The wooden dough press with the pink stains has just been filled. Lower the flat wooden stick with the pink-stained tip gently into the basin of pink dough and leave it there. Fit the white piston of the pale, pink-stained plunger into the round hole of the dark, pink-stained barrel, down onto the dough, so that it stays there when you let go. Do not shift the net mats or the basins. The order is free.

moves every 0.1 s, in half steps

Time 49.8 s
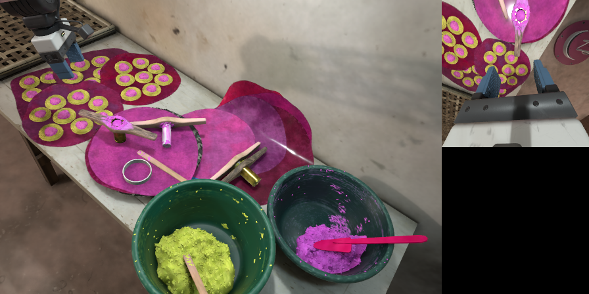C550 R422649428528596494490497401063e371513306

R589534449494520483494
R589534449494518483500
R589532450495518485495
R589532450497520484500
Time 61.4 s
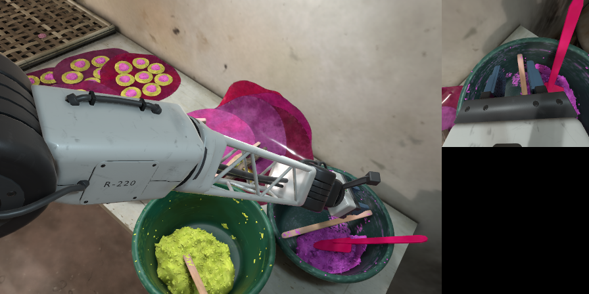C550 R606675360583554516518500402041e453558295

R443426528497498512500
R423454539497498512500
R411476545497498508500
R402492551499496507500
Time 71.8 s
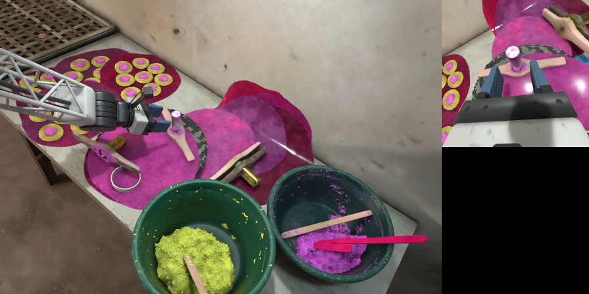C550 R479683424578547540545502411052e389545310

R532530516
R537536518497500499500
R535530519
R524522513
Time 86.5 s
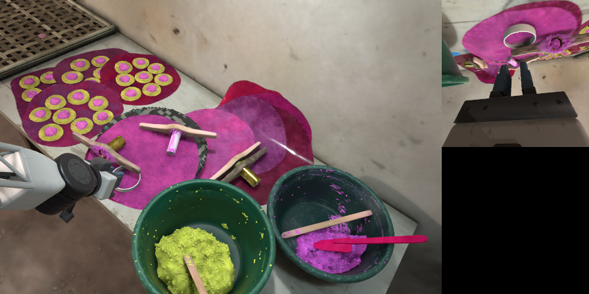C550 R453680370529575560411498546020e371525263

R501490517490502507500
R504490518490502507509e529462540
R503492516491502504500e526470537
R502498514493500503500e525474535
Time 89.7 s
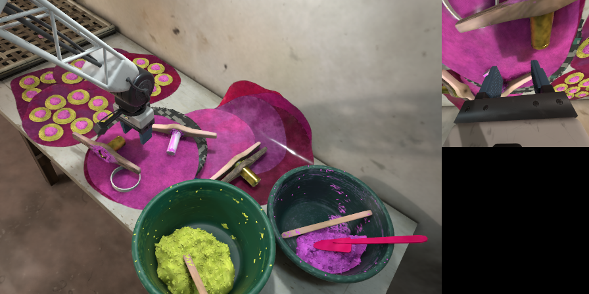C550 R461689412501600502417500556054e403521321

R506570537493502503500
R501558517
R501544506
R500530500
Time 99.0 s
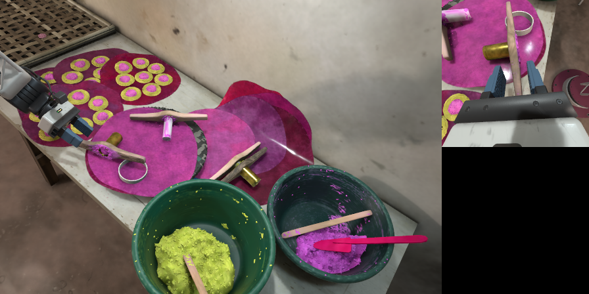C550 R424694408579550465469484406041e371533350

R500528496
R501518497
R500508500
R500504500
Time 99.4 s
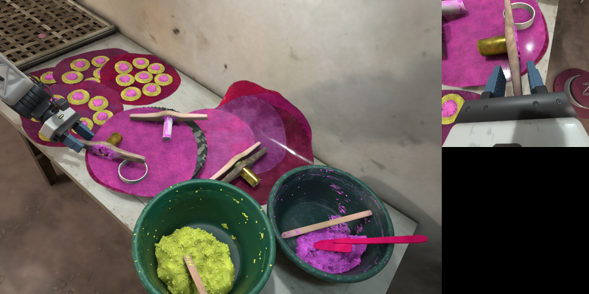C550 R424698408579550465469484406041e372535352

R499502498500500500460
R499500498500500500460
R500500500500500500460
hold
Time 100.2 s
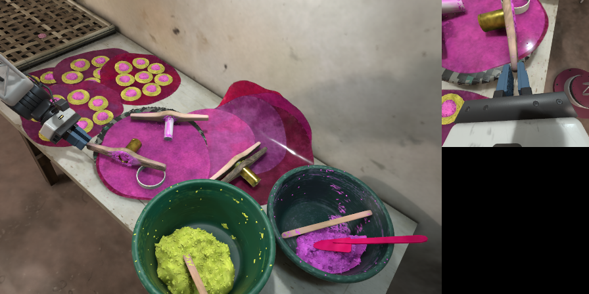C550 R424698407579550465469484406011e372535352

hold
hold
hold
R495500502
R488500503
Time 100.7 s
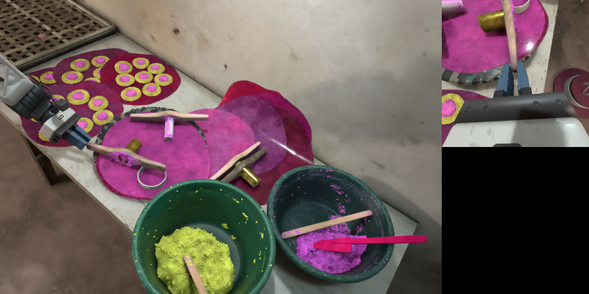C550 R423698408579550465469484406011e372535352

R481500506
R477500508
R476500509
R475500507
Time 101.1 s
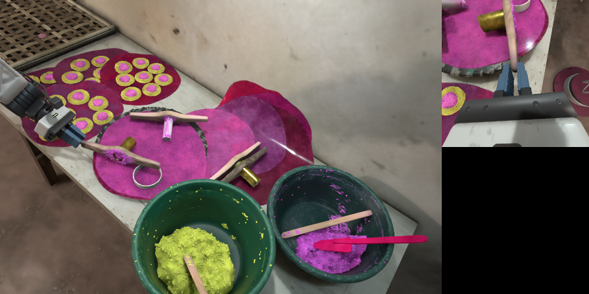C550 R419698409579550465469485406011e369535353

R475500507
R475500507
R474500510
R476500509
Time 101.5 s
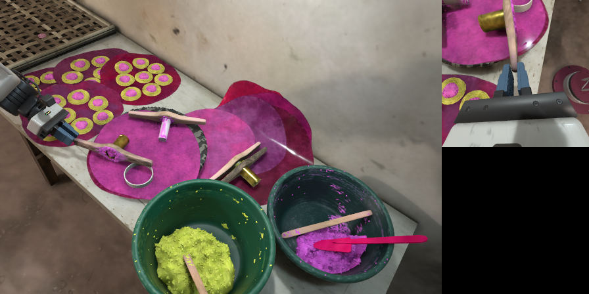C550 R413698411579550465469485406011e365536354

R479500507
R481500506
R485500505
R490500502
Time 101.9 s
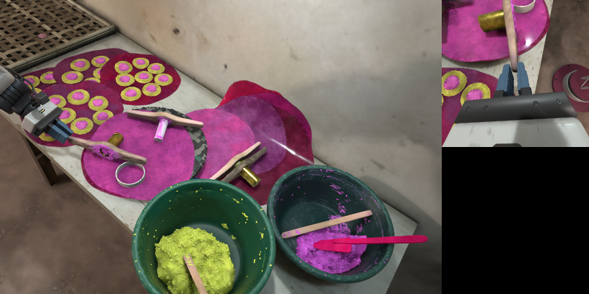C550 R409698412579550465469484406011e363536355

R495500502
hold
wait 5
R500500500500500500525
hold
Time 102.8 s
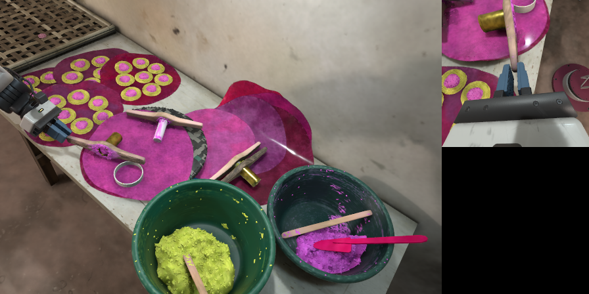C550 R408698413579550465469484406011e363536355

hold
hold
hold
hold
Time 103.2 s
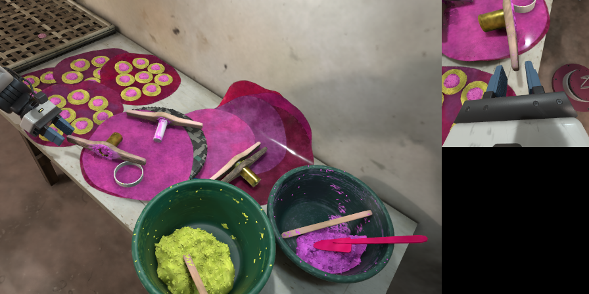C550 R408698413579550465469484406036e363536355

R507498497
R517498494
R531498490
R542498485
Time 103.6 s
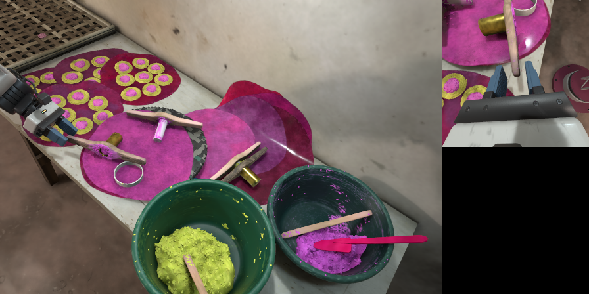C550 R412698411579550465469484406036e365536354

R545498484
R543500487499500498500
R533500490
R523500492
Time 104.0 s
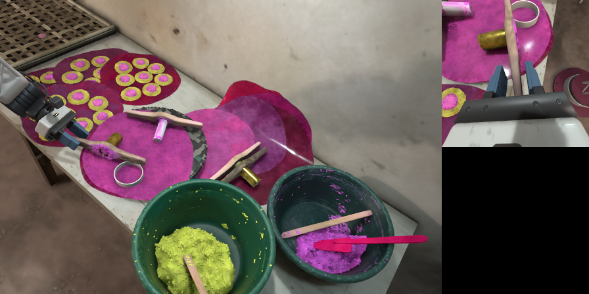C550 R421698409580549465468484406036e370535353

R515500495
R505500498
hold
hold
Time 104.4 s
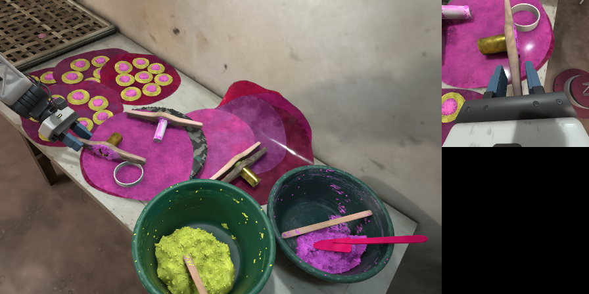C550 R423697408580549465468484406036e371535352

hold
R500500500
hold
hold
R500500500500500500496
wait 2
R500500500500500500496
R500500500500500500496
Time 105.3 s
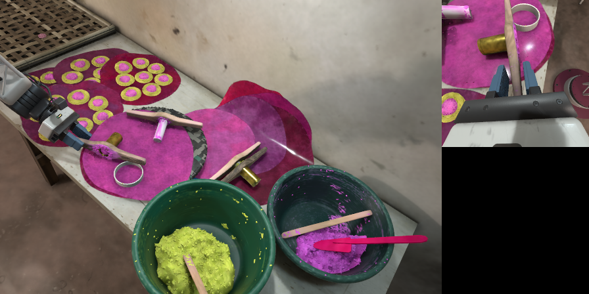C550 R423697408580549465468484406029e371535352

R500500500500500500496
R500500500500500500496
R500500500500500500496
R500500500500500500496
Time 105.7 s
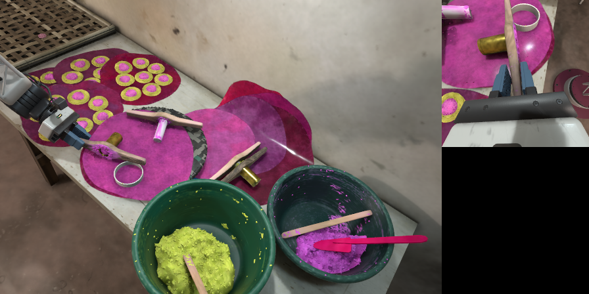C550 R423697408580549465468484406021e371535352

R500500500500500500496
R500500500500500500496
R500500500500500500496
hold
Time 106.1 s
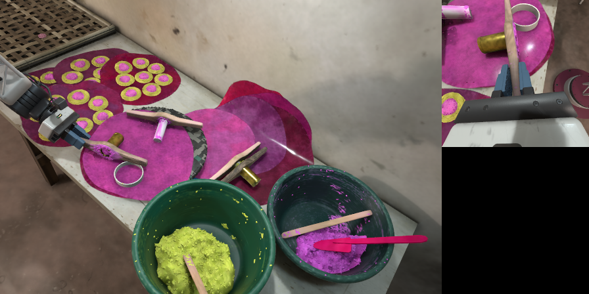C550 R423697408580549465468484406015e371535352

R500500500500500500496
hold
R500500500500500500496
hold
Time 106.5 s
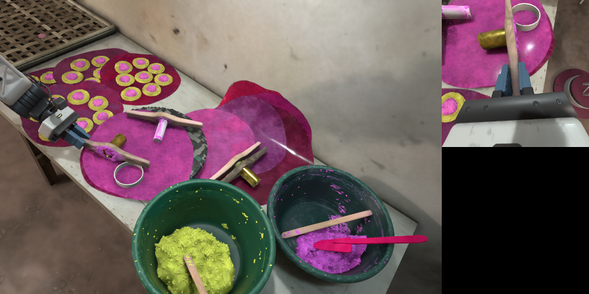C550 R423697408580549465469484406015e371535352

hold
hold
R501502502
R503502503
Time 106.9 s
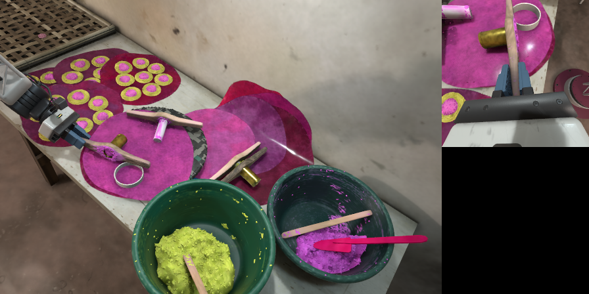C550 R423698408580549465468484406014e371535352

R505502506
R506500508500500500506
R509500509
R509500509
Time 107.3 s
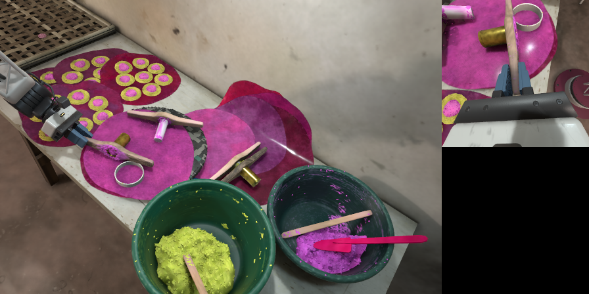C550 R424698410580549465468484407014e372536353

R507500510
R507500510
R506500508
R504500505
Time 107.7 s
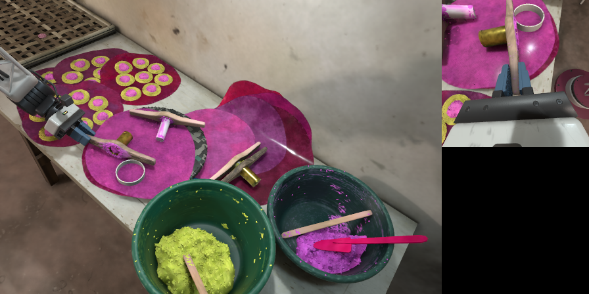C550 R426698412580549465468484406014e373537354

R503500503
hold
hold
hold
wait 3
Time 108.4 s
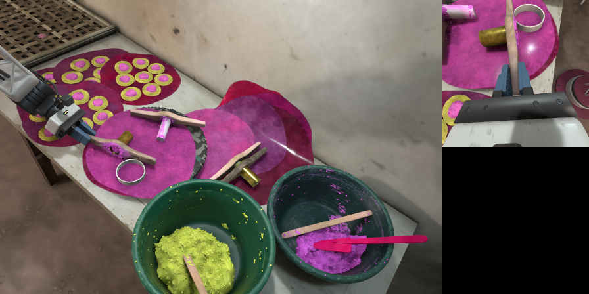C550 R426698412580549465468484406014e373537354

R503496501493500503500
R504492505483498506500
R506486508476498509500
R505484511469498510500
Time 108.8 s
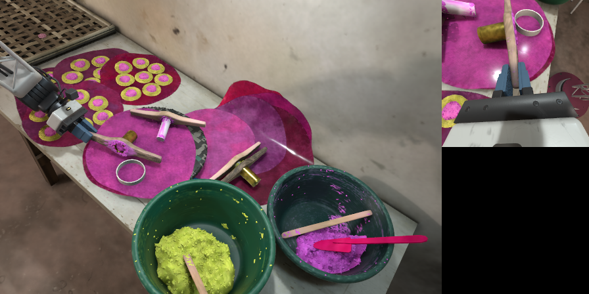C550 R427695413577548459470470409014e373537354

R508482512466498511500
R508484512466496511500
R509486516466496511500
R507486516466496511500
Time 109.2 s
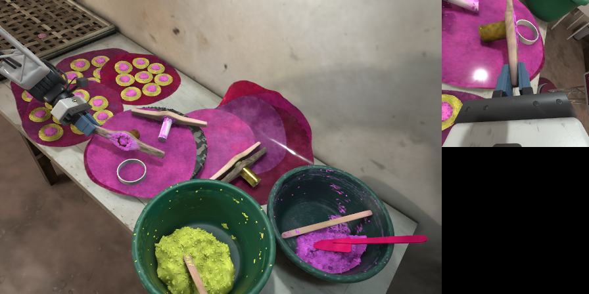C550 R428692416575543449476446419014e375539357

R507486516465498509500
R507488516467498509500
R508490518467496509500
R509490520467496510500
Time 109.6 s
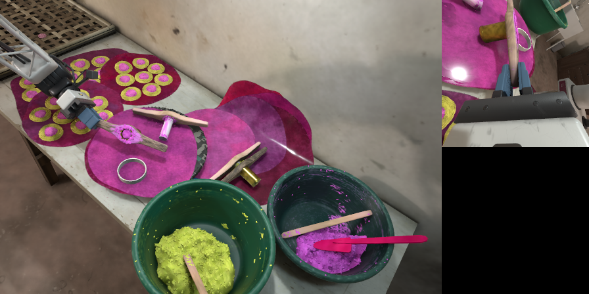C550 R430689420573534441483426435014e376543361

R508492518465496509500
R506492519465496509500
R506494519467496509500
R506496519467496509500
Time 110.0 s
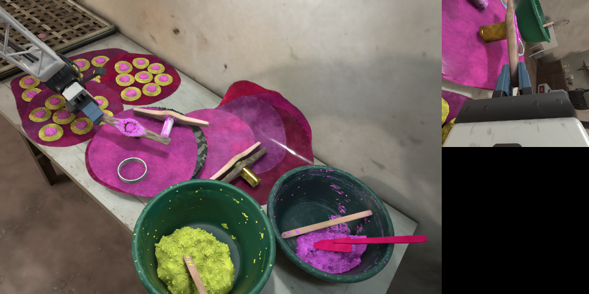C550 R432688424572524435490411456014e378548366

R506496517467496509500
R506496517467496509500
R504500518467496509500
R504502518466498507500
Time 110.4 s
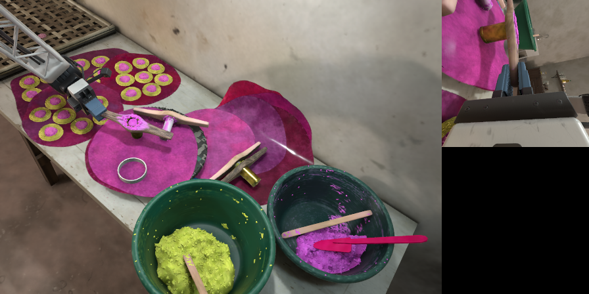C550 R433687427573512432497402480014e379554371

R503502516470498507500
R503502512474498505500
R502500510480498505500
R502502508486498504500
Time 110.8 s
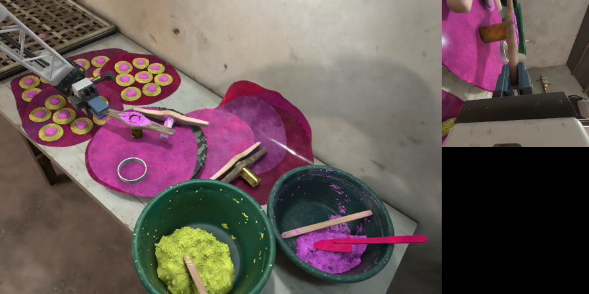C550 R433687430573503432502400497014e379559375

hold
hold
R500500500500500500500
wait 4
R502494499
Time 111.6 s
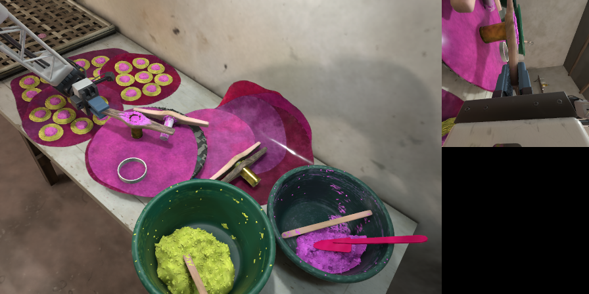C550 R433688430573502432502400499014e379559375

R500488500
R495488498
R489492494
R482496489
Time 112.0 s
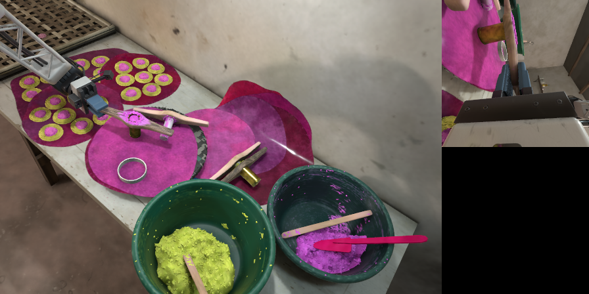C550 R432686430573502432502400499014e378558374

R476498487
R471498485
R471498485
R476502487
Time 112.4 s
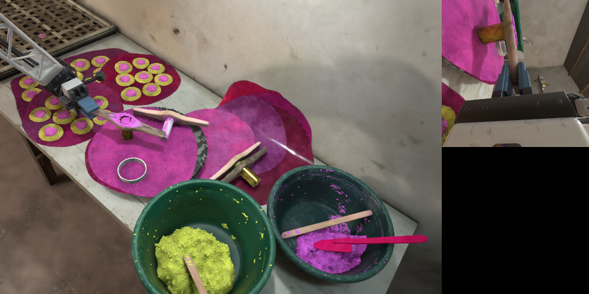C550 R426685427573502432502400499014e375556373

R482506489
R488508492
R494508496
R497506499499500498500
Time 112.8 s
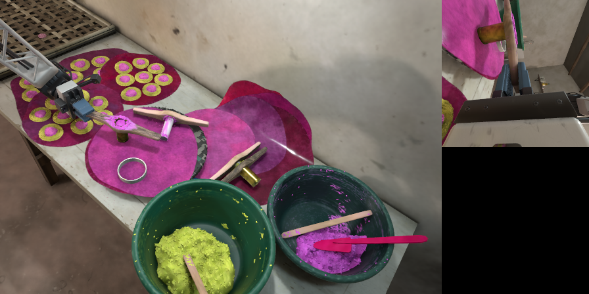C550 R424687425573502432502400499014e374556373

R500506500
R500504500
R500502500501500502526
hold
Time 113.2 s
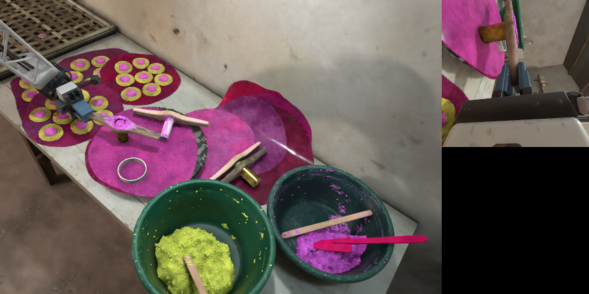C550 R423687425573502432501400499014e374556374

hold
hold
hold
hold
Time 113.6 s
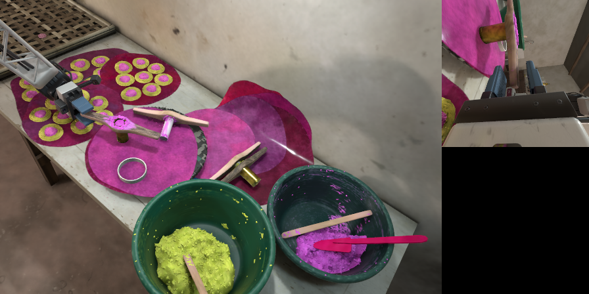C550 R424688425573502432502400499040e374556373

hold
hold
R487500506
R472500515
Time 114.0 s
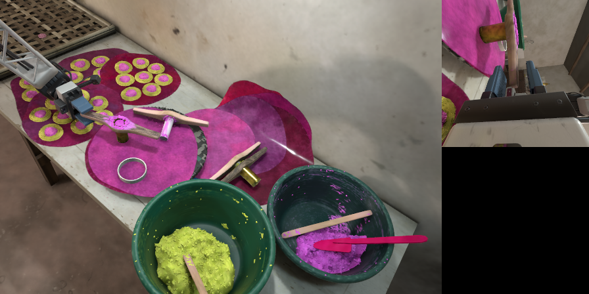C550 R422688426573502432502400499040e373556374

R458500524
R452494529504500498503
R460480527512500497500
R476464520523500496500
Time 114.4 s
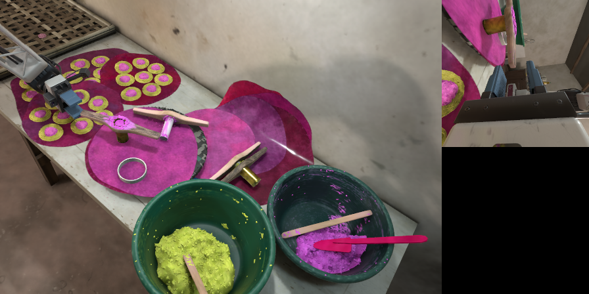C550 R414686431574504432501400495043e367557375

R496454511531502495500
R509450505534502493500
R516448501537500494500
R521452502537500494500
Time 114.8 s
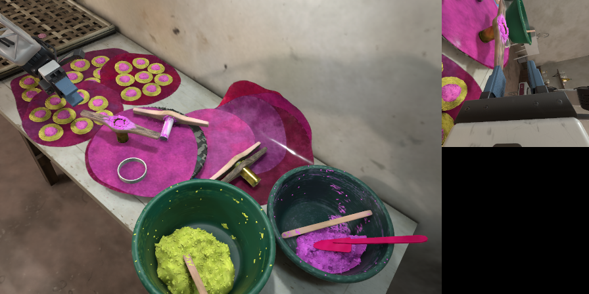C550 R414675433574517435496404471043e367547366

R528462503534502493500
R534474502534502493500
R543488502535500495500
R547494503537500494500
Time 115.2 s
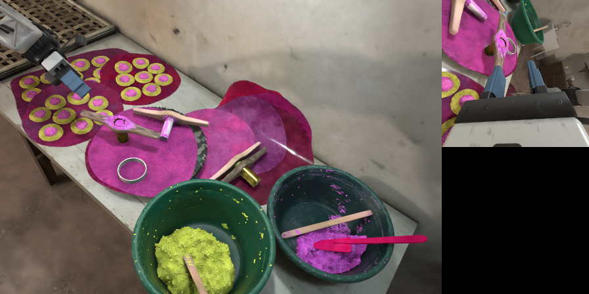C550 R422669433574530440491416447043e370539358

R550500504536500492500
R550500504534500493500
R550500504535500495500
R550500504535500495500
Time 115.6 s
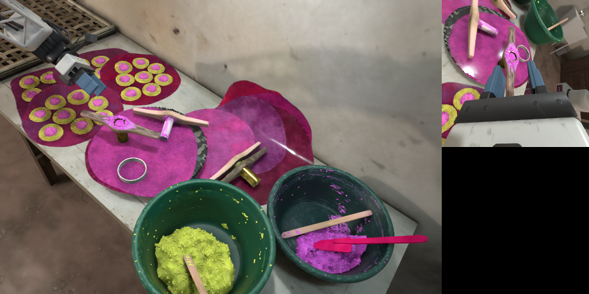C550 R433669434576541449487433427043e374536353

R550502504535500495500
R550500504536500492500
R550498504536500492500
R550500504535500495500
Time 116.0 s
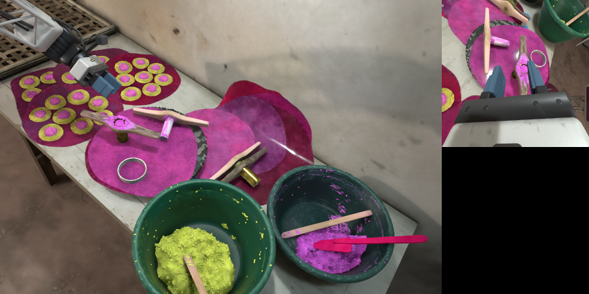C550 R443669434578549461484455412043e379533348

R552500503535500495500
R550498504534500493500
R549498506536500492500
R551500505537500494500
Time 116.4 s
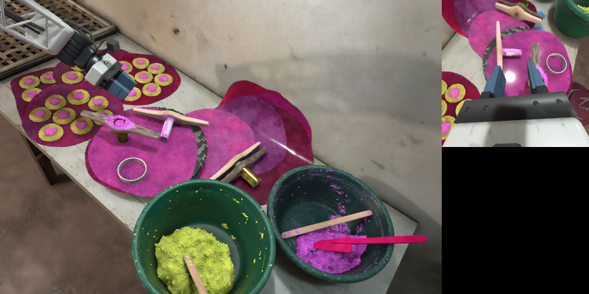C550 R455669435581553474481481404043e383530344

R550498504535500495500
R550496504534500493500
R544498504531500495500
R537500503526500495500
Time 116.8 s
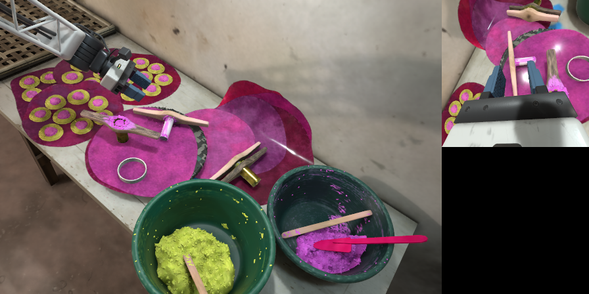C550 R465669436583555487481506402043e387529340

R529500500520500495500
R518500501514500498500
R510498502
hold
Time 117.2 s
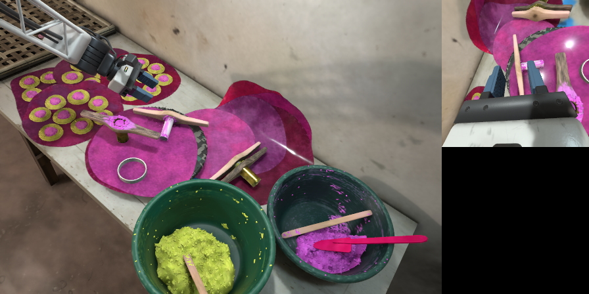C550 R469669436584554493481518403043e389529339

hold
hold
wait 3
R507518501502498505500
R515540504503498512500
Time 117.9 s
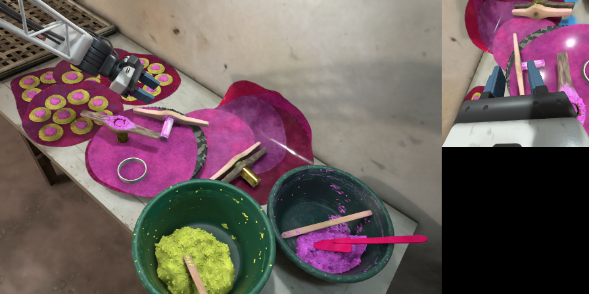C550 R471671437582556494481518403043e390529339

R523560507504496518500
R526570508505496520500
R521570508504496518500
R515560509502498510500
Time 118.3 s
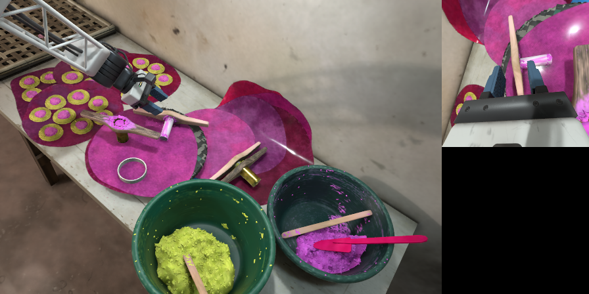C550 R475685438575566498481518403043e396534344

R510554508
R508548507501500502500
R504532505
R502518504
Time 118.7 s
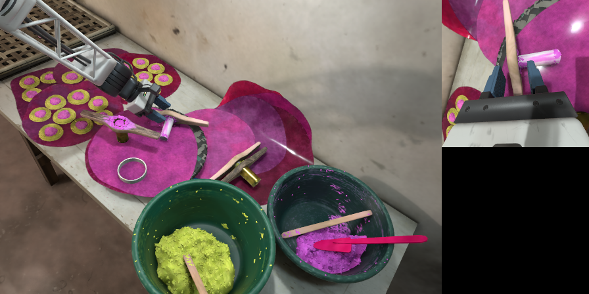C550 R477694440574567498481518404043e400540349

R499508503
hold
R500500500
R500500500500500500494
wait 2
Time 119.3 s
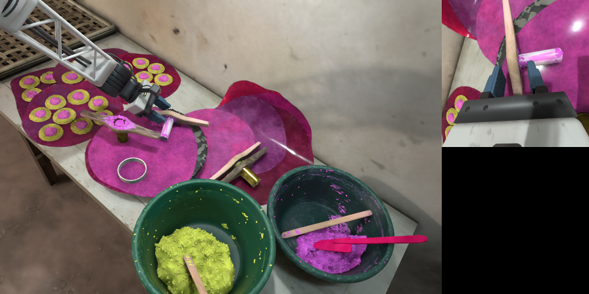C550 R477695440574567498481518404043e400541350

hold
R500500500500500500494
hold
R500500500500500500494
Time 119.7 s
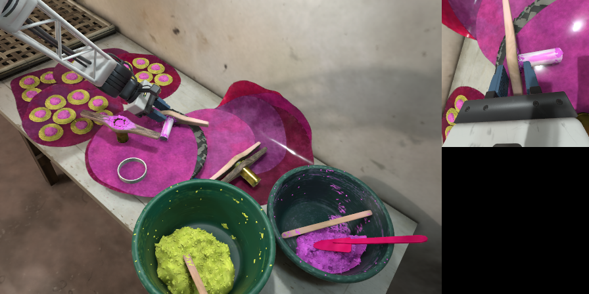C550 R477695440574567498481518404031e400541350

hold
R500500500500500500494
hold
R500500500500500500494
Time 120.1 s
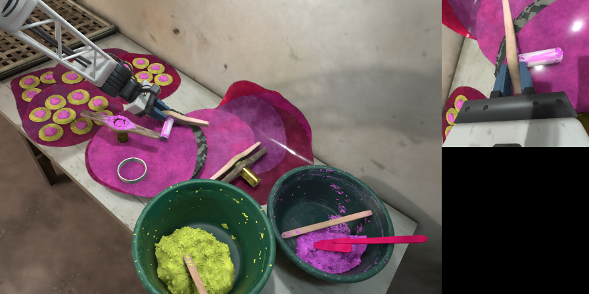C550 R477695440574567498481518404019e400541350

hold
hold
hold
R500476500500500500494
R500448500502500499500
